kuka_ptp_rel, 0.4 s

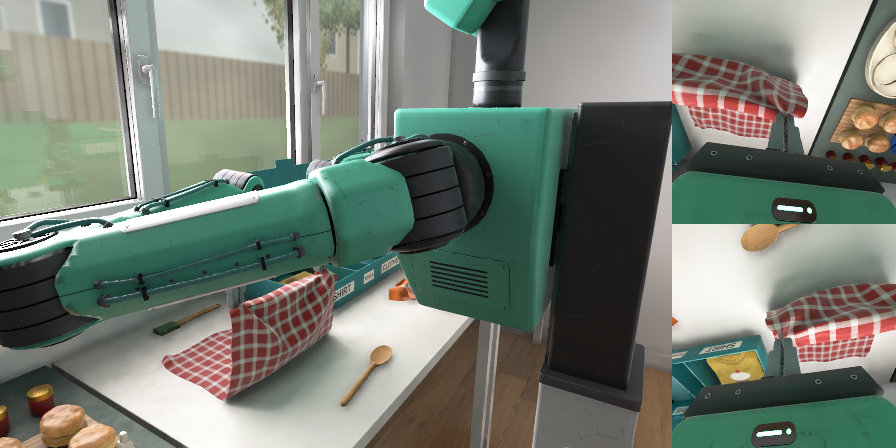R joints 85 31 -92 124 77 -90 94, 445 -68 197, 11 0 -99, 1 100 0, 3. L joints 73 50 -78 130 75 -95 77, 452 189 201, 11 0 -99, 1 100 0, 3. Torso joints 687. Base. Camera -148 732 543, 55 -80 -24, -82 -57 0

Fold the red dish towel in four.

R: PTP_REL {A1 -1.04, A2 1.38, A3 -0.68, A4 1.15, A5 -1.01, A6 0.59, A7 -0.04}
R: GRIP(5.2)
L: PTP_REL {A1 -0.22, A2 -1.68, A3 -0.25, A4 -0.42, A5 -0.26, A6 -0.29, A7 1.20}
L: GRIP(5.1)
